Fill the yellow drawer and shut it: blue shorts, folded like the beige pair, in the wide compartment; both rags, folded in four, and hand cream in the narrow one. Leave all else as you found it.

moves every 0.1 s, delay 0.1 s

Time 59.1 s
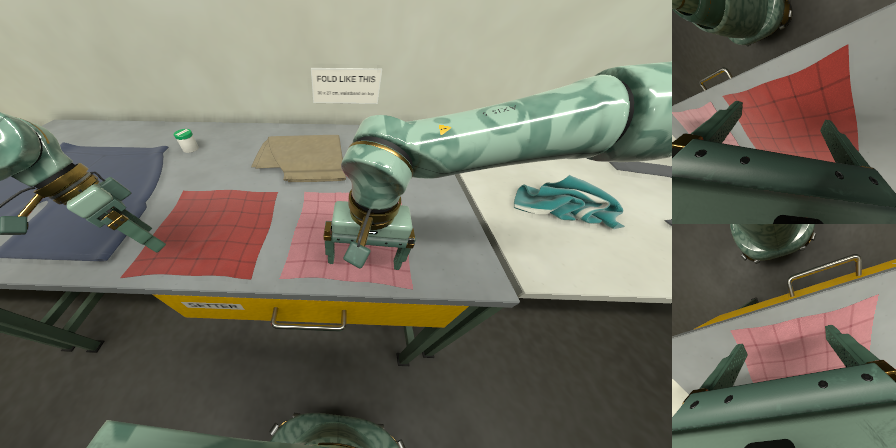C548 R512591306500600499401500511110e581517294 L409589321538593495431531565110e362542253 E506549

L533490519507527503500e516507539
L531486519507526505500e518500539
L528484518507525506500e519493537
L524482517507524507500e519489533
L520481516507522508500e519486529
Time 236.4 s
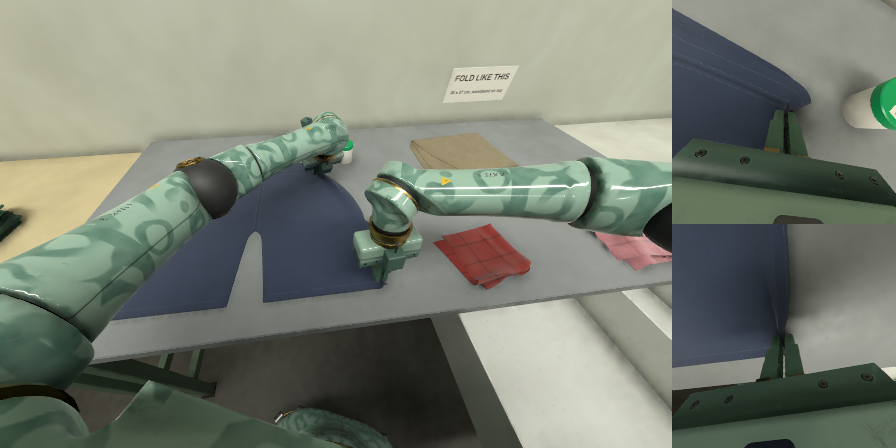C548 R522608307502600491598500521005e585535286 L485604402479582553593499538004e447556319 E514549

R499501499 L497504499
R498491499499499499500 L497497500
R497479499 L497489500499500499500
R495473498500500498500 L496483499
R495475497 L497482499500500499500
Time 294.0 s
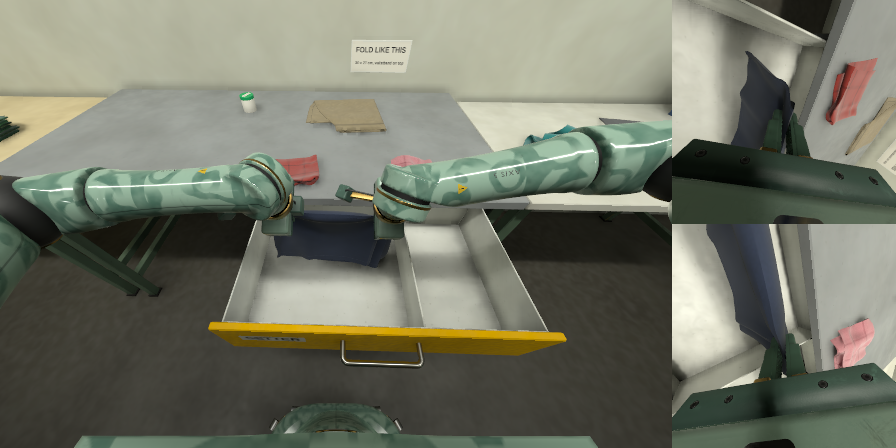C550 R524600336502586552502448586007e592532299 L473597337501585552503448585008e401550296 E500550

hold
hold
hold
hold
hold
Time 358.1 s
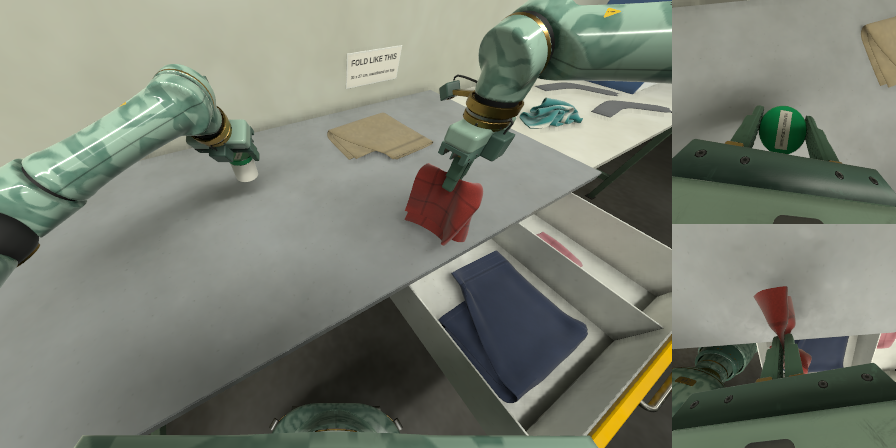C550 R555571333500600500581500559004e607508283 L444576366500581559600500500055e390552288 E500550

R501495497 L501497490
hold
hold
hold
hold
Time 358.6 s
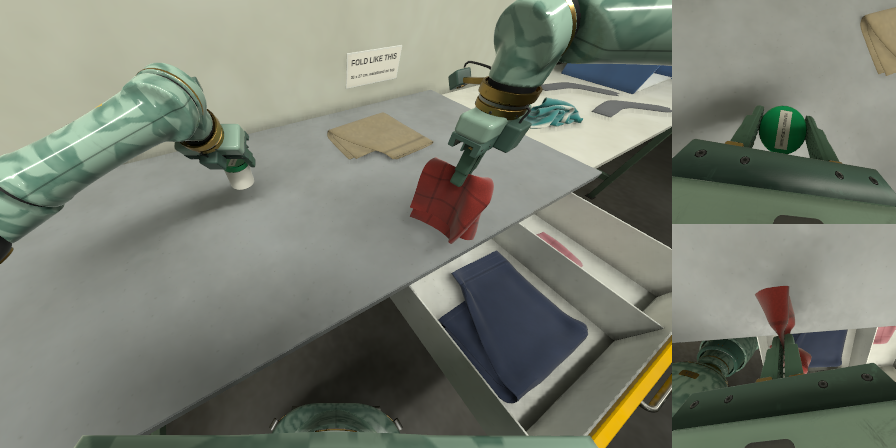C550 R556568331500600500581500559004e608506281 L444575359500582558600500500055e387551286 E500550

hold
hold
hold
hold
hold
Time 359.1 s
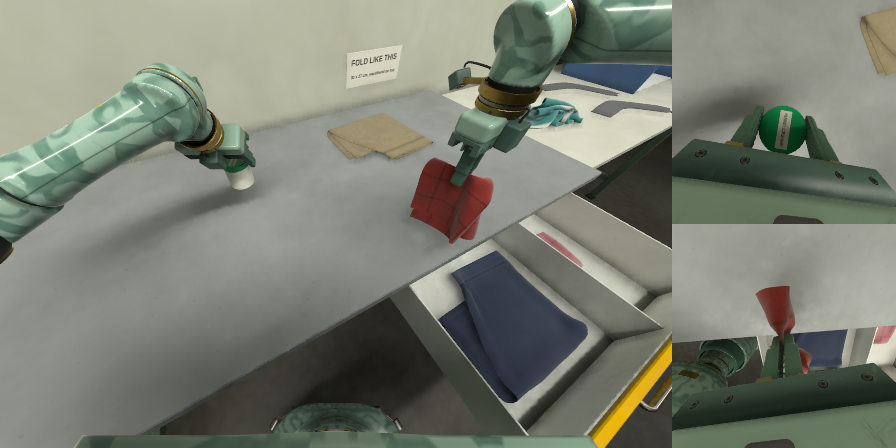C550 R556568331500600500581500559004e607506281 L444575359500582558600500500055e387551286 E500550

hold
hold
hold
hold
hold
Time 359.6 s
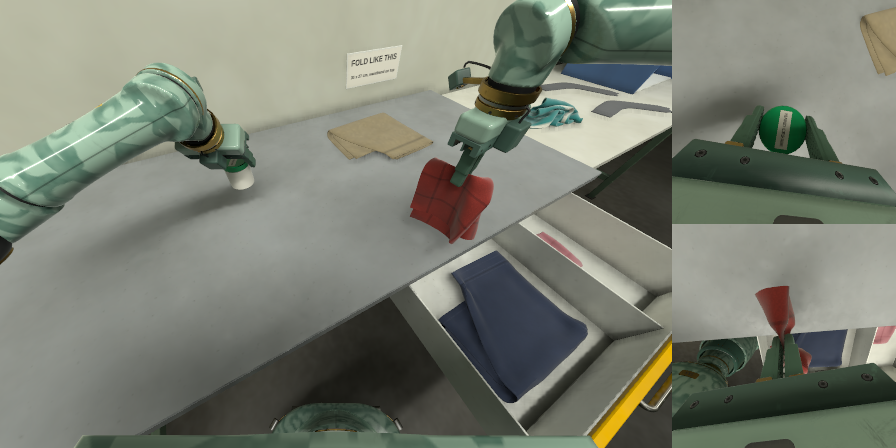C550 R556568331500600500581500559004e607506281 L444575359500582558600500500055e387551286 E500550

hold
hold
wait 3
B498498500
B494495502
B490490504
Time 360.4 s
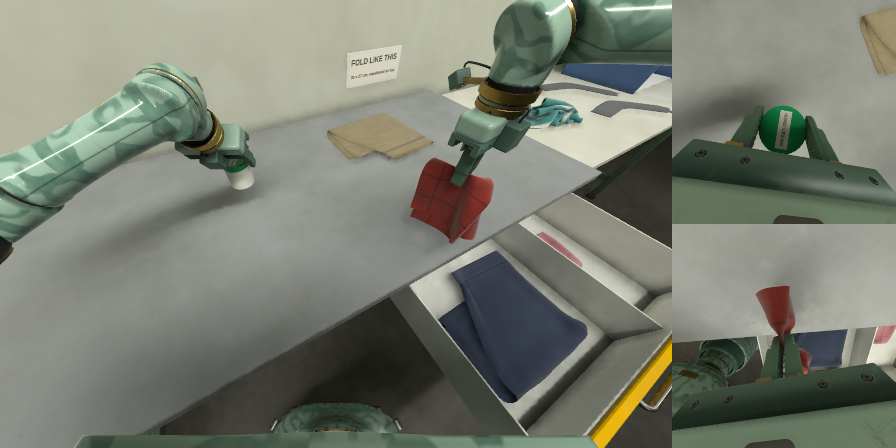C550 R556568331500600500581500559004e608506281 L444575359500582558600500500055e388551286 E500550

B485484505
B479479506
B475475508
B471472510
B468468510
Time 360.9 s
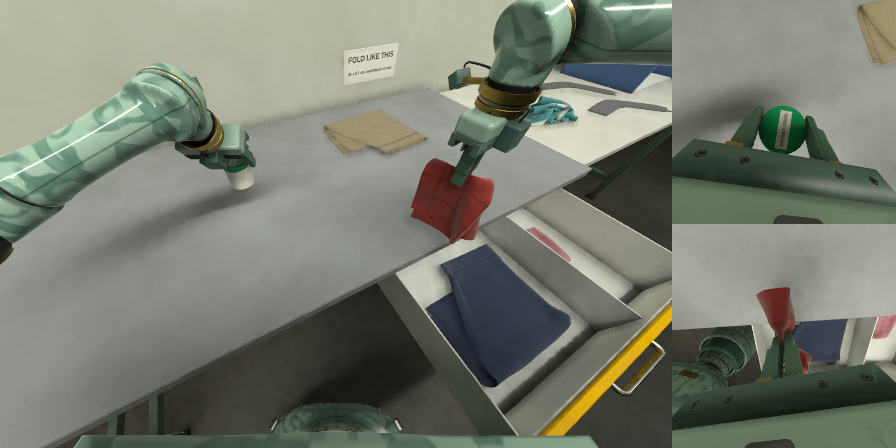C550 R556568331500600500581500559004e608506281 L444575359500582558600500500055e387551286 E500550

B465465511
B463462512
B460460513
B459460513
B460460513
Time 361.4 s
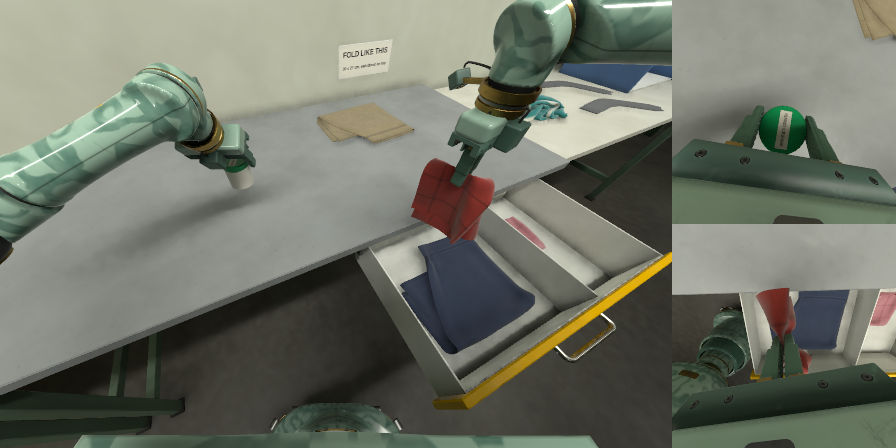C550 R556568331500600500581500559004e608506281 L444575359500582558600500500055e387551286 E500550

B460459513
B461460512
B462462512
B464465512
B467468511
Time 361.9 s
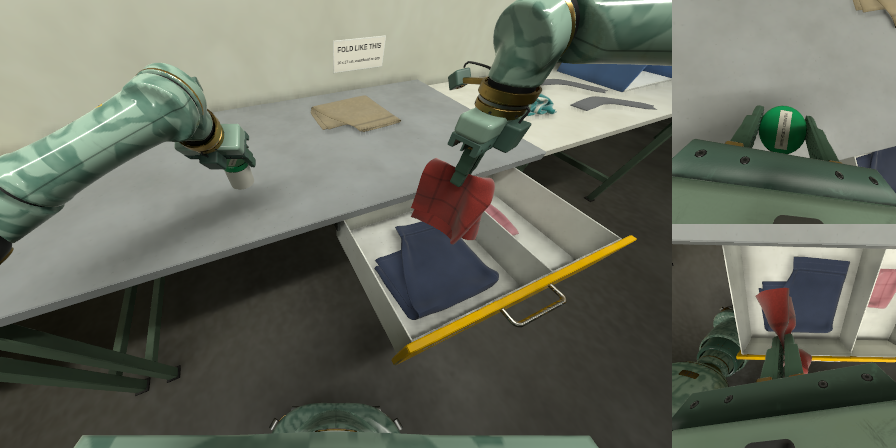C550 R556568331500600500581500559004e607506281 L444575359500582558600500500055e387551286 E500550

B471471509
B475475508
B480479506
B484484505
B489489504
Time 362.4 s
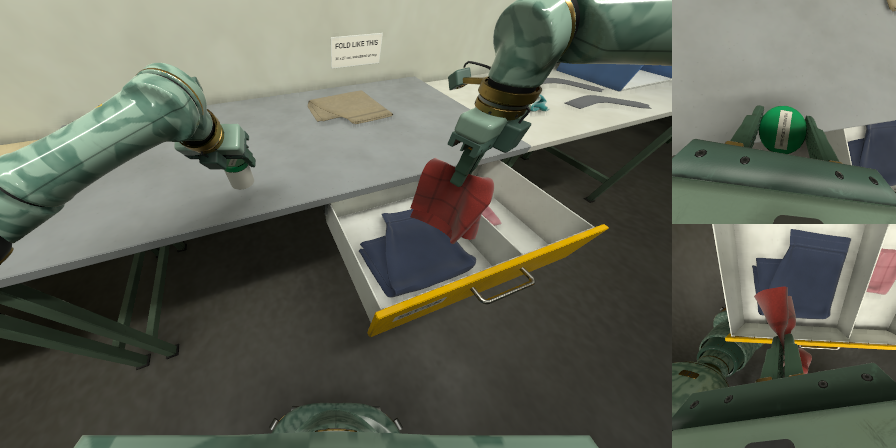C550 R556568331500600500581500559004e607506281 L444575359500581558600500500055e387551286 E500550

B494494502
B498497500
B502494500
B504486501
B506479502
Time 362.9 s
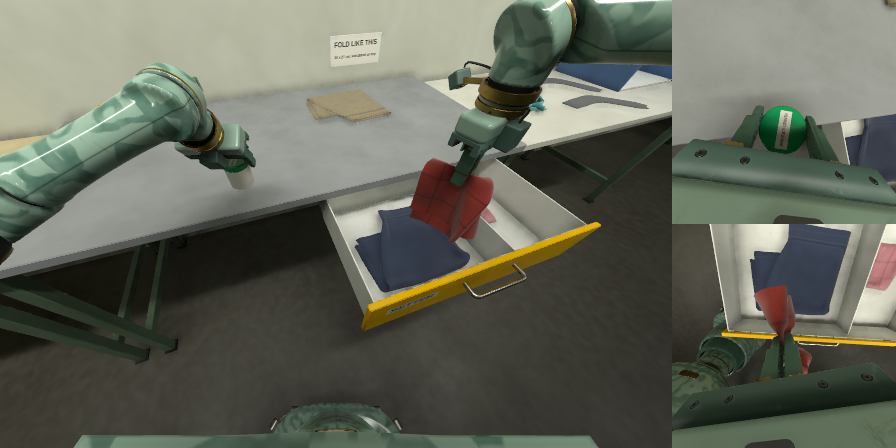C550 R556568331500600500581500559004e608506281 L445575359500582558600500500055e388551286 E500550

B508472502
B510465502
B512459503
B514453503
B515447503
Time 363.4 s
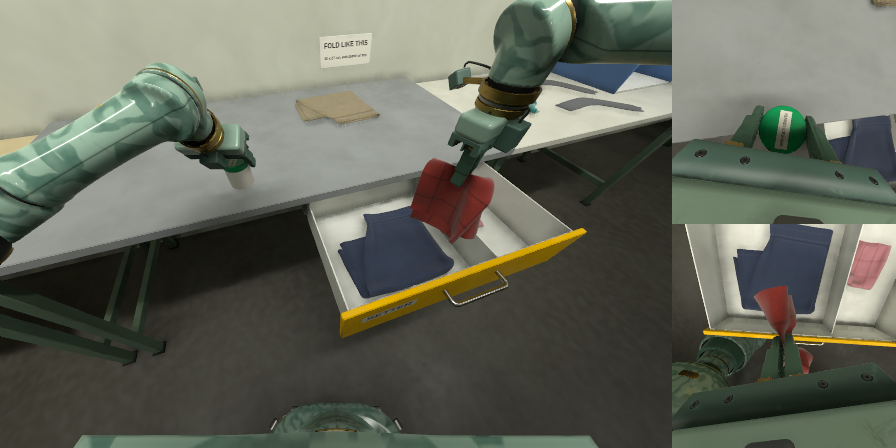C550 R556568331500600500581500559004e608506281 L444575359500582558600500500055e388551286 E500550

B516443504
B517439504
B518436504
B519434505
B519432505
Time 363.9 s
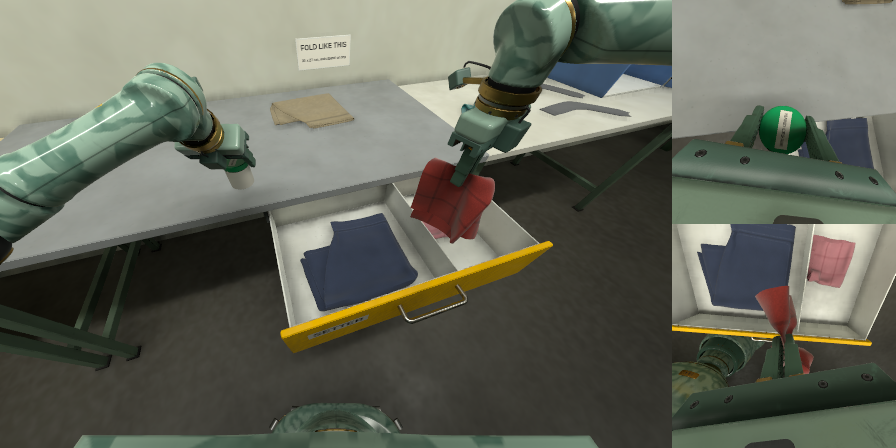C550 R556568331500600500581500559004e608506281 L444575359500582558600500500055e388551286 E500550

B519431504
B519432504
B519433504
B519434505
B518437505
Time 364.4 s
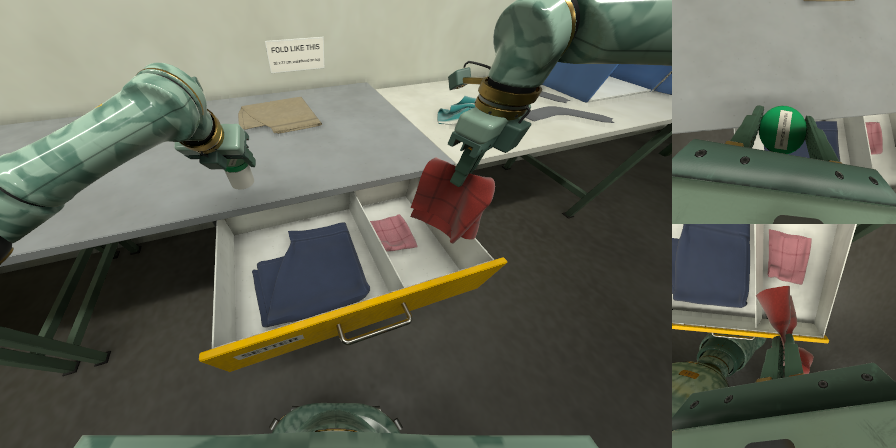C550 R556568331500600500581500559004e607506281 L444575359500582558600500500055e387551286 E500550

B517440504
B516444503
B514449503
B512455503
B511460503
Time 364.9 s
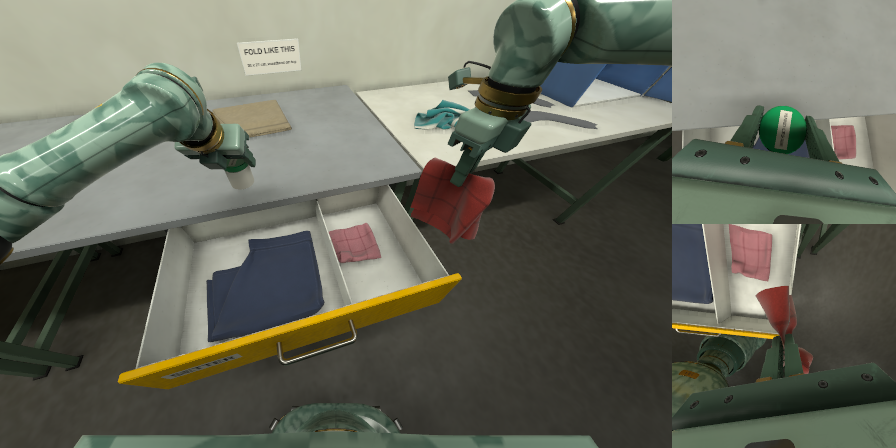C550 R556568331500600500581501559004e607506281 L444575359500582558600500500055e387551286 E500550

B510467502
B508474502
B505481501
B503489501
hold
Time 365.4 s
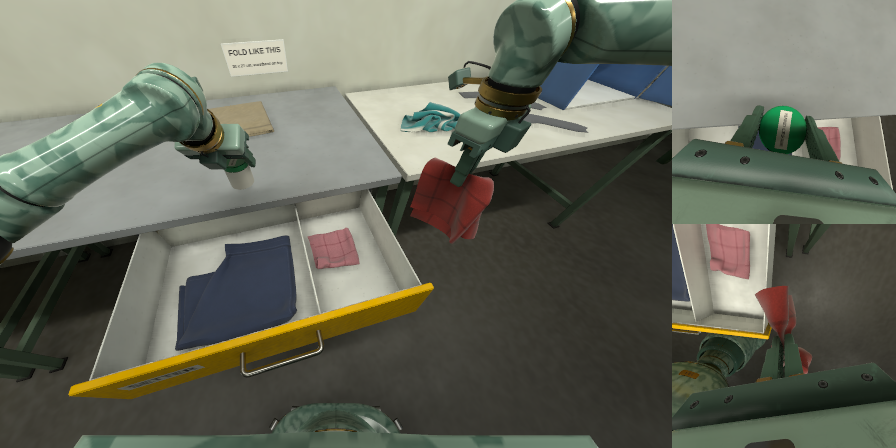C550 R556568331500600499581501559004e607506281 L444575359500582558600500500055e387551286 E500550

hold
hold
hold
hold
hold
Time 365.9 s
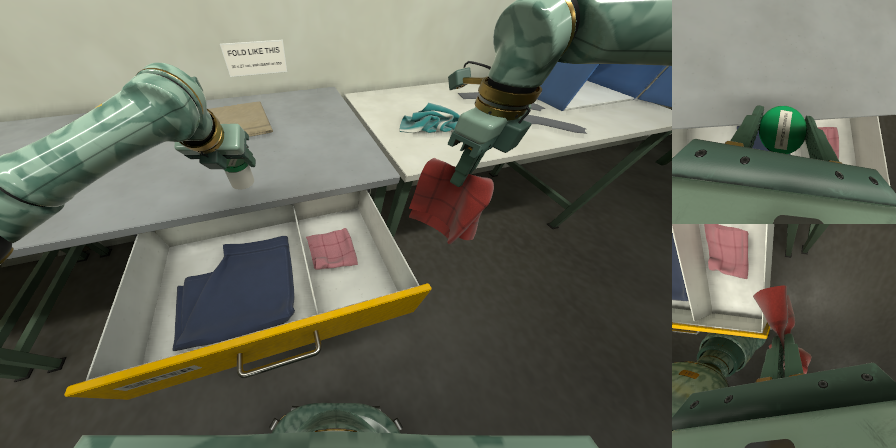C550 R556568331500600500581500559004e607506281 L444575359500582558600500500055e387551286 E500550

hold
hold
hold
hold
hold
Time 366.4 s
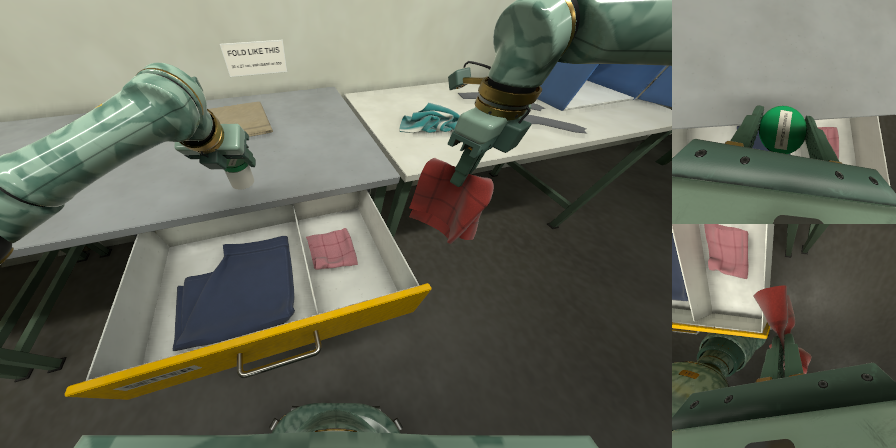C550 R556568331500600500581500559004e607506281 L444575359500582558600500500055e387551286 E500550

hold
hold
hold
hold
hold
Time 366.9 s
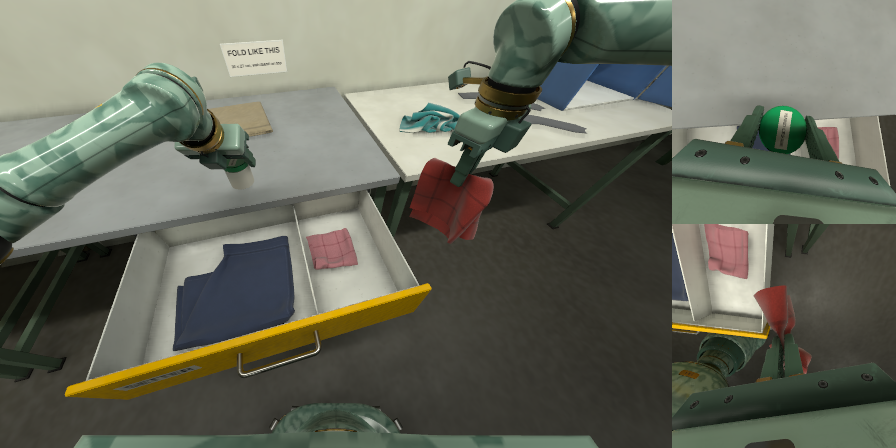C550 R556568331500600500581500559004e607506281 L444575359500582558600500500055e387551286 E500550

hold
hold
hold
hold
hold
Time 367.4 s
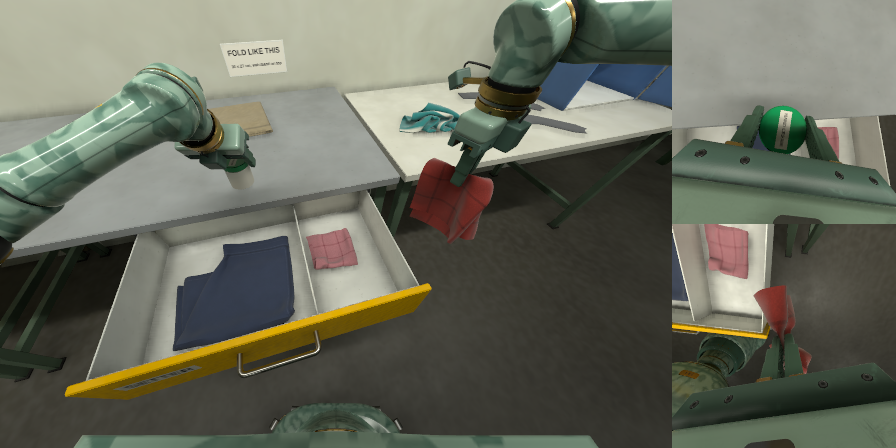C550 R556568331500600500581500559004e607506281 L444575359500582558600500500055e387551286 E500550

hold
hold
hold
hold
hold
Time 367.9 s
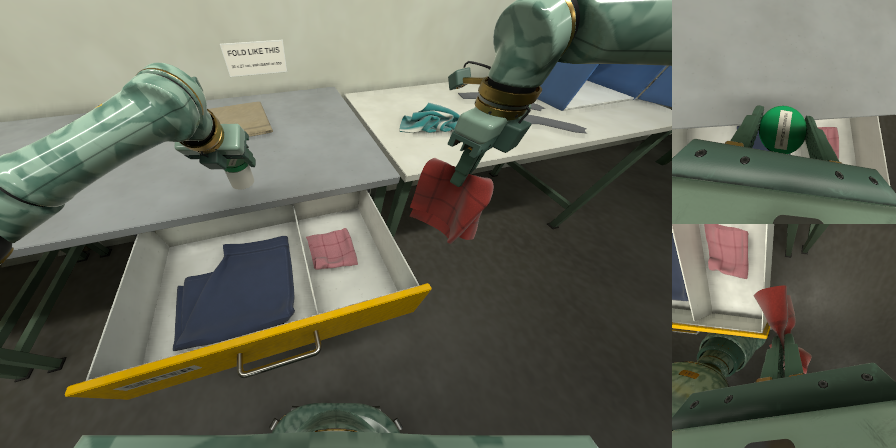C550 R556568331500600500581500559004e607506281 L444575359500582558600500500055e387551286 E500550

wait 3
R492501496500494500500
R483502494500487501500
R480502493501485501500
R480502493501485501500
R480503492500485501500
